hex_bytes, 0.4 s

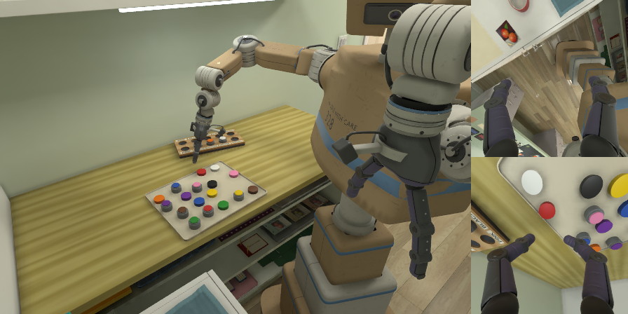R -169 566 944, -28 96 1, -2 0 -100, 48, tips 0 -33 146, 0 32 147. L 193 291 291, 0 100 0, -17 0 98, 126, tips 0 75 146, 0 -74 147. Base. Camera 661, -2 52 85, 100 3 0

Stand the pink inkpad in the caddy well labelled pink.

8A7BC18BE7FE7607FB9E08008008008008008008027F6803800800800000800800800800800800800800800
